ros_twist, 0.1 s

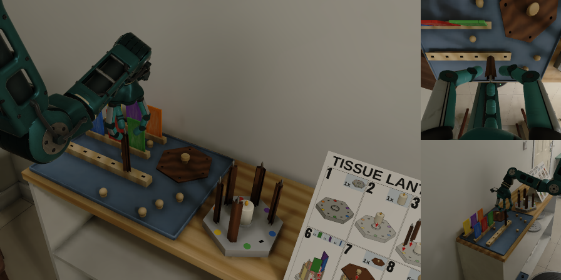R 351 272 161, 0 0 -100, 7 -100 0, 36, tips 0 -27 152, 23 13 152, -23 13 153. Base. Camera 148 -474 668, 43 70 -57, 87 -48 8

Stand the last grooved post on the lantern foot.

twist: {linear: {x: 0.002, y: 0.000, z: -0.091}, angular: {x: 0.00, y: 0.00, z: 0.00}}
gripper: {position: 0.028}
thumb: {thumb_x: 0.000, thumb_y: 0.000, thumb_z: 0.000}
index: {index_x: 0.000, index_y: 0.000, index_z: 0.000}
middle: {middle_x: 0.013, middle_y: -0.005, middle_z: 0.000}
cmd_vel: {linear: {x: 0.000, y: 0.000}, angular: {z: 0.00}}
